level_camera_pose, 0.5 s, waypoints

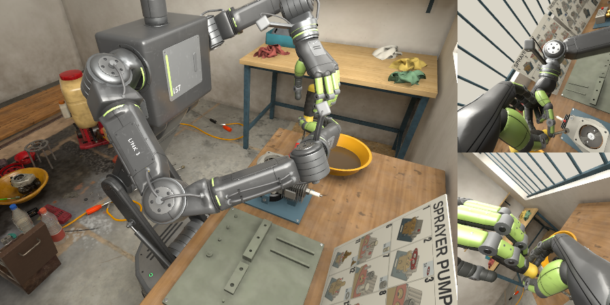R 203 392 660, -26 15 95, 96 16 24, 25, tips 15 27 125, 23 67 125, 6 67 126, -10 40 66, -21 39 59. L 185 326 640, -1 100 0, -44 0 90, 58, tips 15 -10 124, 21 -83 125, 4 -83 126, -13 -84 122, -27 -86 109. Base. Camera 1476, -1 60 80, 100 2 0
R551598415474515595596516524025t500500500i500500500m500500500r500500500l500500500 L546582410499600500456500590058t500500500i500500500m500500500r500500500l500500500 B500500500

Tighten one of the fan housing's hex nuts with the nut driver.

R551598415474515595596516524006t503530488i498486495m500486494r500500497l501500497 L546581410499600500456500590058
